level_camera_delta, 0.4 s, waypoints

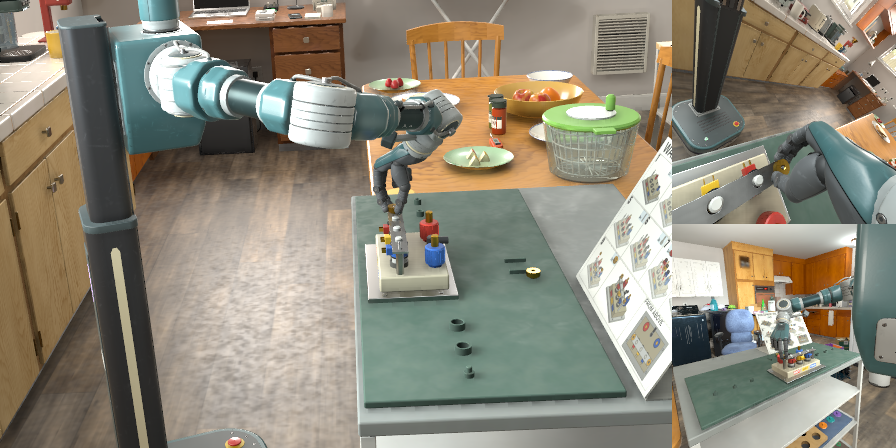R 77 632 1701, -1 100 -1, -64 0 77, 14, tips 16 31 123, 24 58 125, 7 62 125, -10 40 59, -21 39 54. Base. Camera 1548, -2 36 93, 100 5 0

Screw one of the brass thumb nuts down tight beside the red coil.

R502500500500593498487t503530486i497484493m498481491r499501498l500501498 B500500500
